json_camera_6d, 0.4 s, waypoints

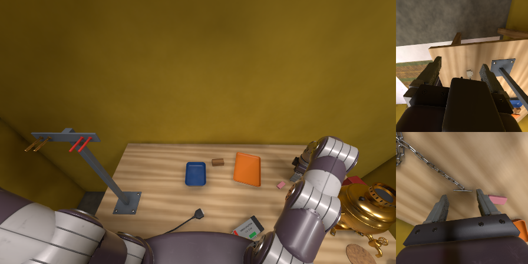R 535 233 831, 3 69 72, -62 58 -53, 66. L -496 371 508, 0 72 69, 29 -67 69, 94. Base. Camera 1567, 0 -72 -70
{"right": {"position": [0.535, 0.233, 0.831], "rotation": [0.782, 0.431, -0.450, -0.622, 0.578, -0.528], "gripper": 0.066}, "left": {"position": [-0.496, 0.371, 0.508], "rotation": [-0.957, -0.199, 0.212, 0.291, -0.666, 0.687], "gripper": 0.094}, "base": [0.000, 0.000, 0.000]}

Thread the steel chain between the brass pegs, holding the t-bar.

{"right": {"position": [0.534, 0.237, 0.832], "rotation": [0.638, 0.537, -0.552, -0.770, 0.440, -0.462], "gripper": 0.066}, "left": {"position": [-0.496, 0.371, 0.509], "rotation": [-0.957, -0.199, 0.212, 0.291, -0.665, 0.688], "gripper": 0.094}, "base": [0.000, 0.000, 0.000]}
